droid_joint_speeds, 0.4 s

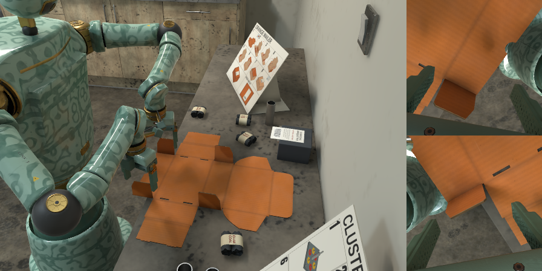R joints 71 35 -75 123 111 -124 58, 384 -115 86, 0 1 -100, 93 -36 0, 91. L joints 100 23 -107 116 109 -90 43, 394 63 85, -1 1 -100, -97 -24 0, 96. Torso joints 273. Base. Camera 694 -790 758, -14 80 -58, 99 16 -2

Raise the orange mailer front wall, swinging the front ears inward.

[-0.03, -0.05, 0.02, -0.01, 0.01, -0.05, -0.55, 0.18, -0.07, -0.14, 0.06, -0.07, 0.00, -0.06, -0.52, 0.13, -0.001, 0.000, 0.000, 0.000]
